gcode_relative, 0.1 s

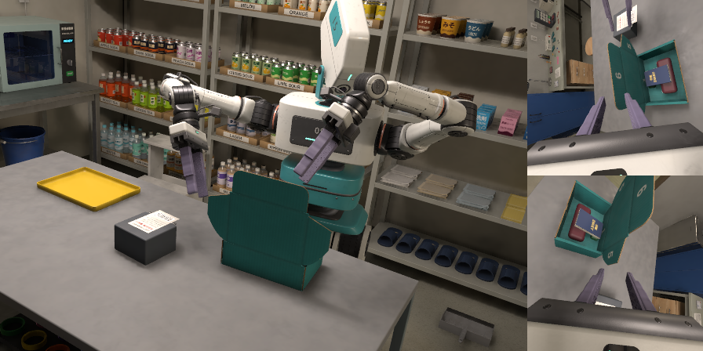R 597 -206 186, 45 44 -77, 88 -7 48, 52. L 605 62 296, 52 -39 -76, -81 7 -59, 46. Base. Camera 1672 304 718, -89 -28 -37, -34 94 9

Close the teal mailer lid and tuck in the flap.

G4 P0
